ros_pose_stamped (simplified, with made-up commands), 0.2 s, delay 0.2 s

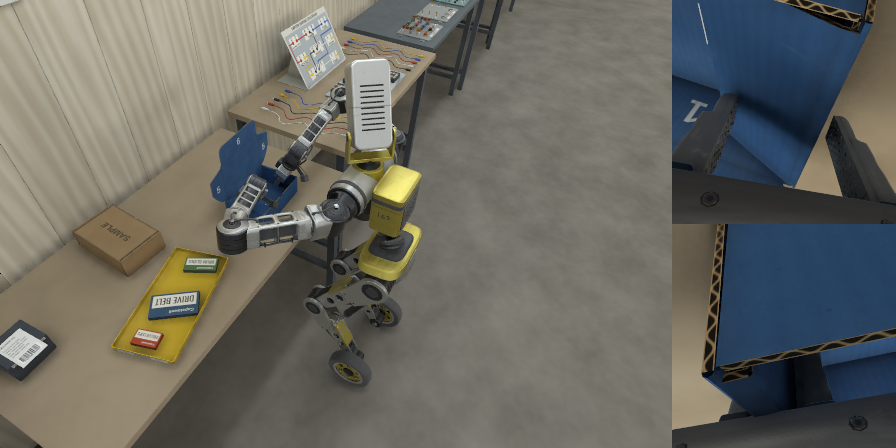R 454 -74 24, 45 4 -89, -5 100 2, 13. L 445 151 69, 46 -21 -86, 6 98 -21, 66. Base. Camera -373 1042 1199, 31 -62 -72, -88 -47 3
right_pose: {position: {x: 0.4541, y: -0.0741, z: 0.0238}, orientation: {x: -0.023, y: 0.972, z: 0.014, w: 0.234}}
right_gripper: {position: 0.0132}
left_pose: {position: {x: 0.4445, y: 0.1509, z: 0.0690}, orientation: {x: 0.003, y: 0.965, z: -0.111, w: 0.237}}
left_gripper: {position: 0.0659}
base: {forward: 0.0000, left: 0.0000, turn_left: 0.000}

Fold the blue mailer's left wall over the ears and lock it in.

right_pose: {position: {x: 0.4556, y: -0.0755, z: 0.0126}, orientation: {x: -0.021, y: 0.970, z: 0.009, w: 0.242}}
right_gripper: {position: 0.0131}
left_pose: {position: {x: 0.4449, y: 0.1619, z: 0.0409}, orientation: {x: -0.017, y: 0.970, z: -0.026, w: 0.240}}
left_gripper: {position: 0.0429}
base: {forward: -0.0001, left: 0.0001, turn_left: 0.000}
